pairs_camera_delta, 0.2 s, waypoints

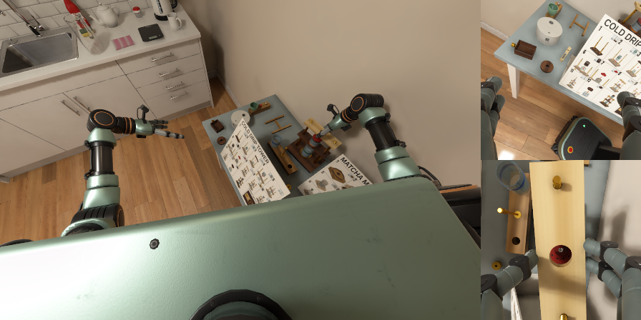R 400 -134 776, -14 25 96, 80 -54 26, 48, tips 0 -33 145, 12 32 146, -12 32 146. L -298 -131 699, 65 -5 76, 69 46 -56, 126, tips 0 75 145, 12 -74 147, -12 -74 147. Base. Camera 890, 0 -43 -90

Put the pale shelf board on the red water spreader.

R: position x=-1 y=+4 z=+3 rotation rx=-0.3 ry=+0.0 rz=-0.1 grip=-15 thumb thumb_x=+0 thumb_y=+28 thumb_z=-9 index index_x=+0 index_y=-22 index_z=-6 middle middle_x=+0 middle_y=-22 middle_z=-6 | L: position x=+1 y=+0 z=-1 | base forward=+0 left=+0 turn_left=+0.0
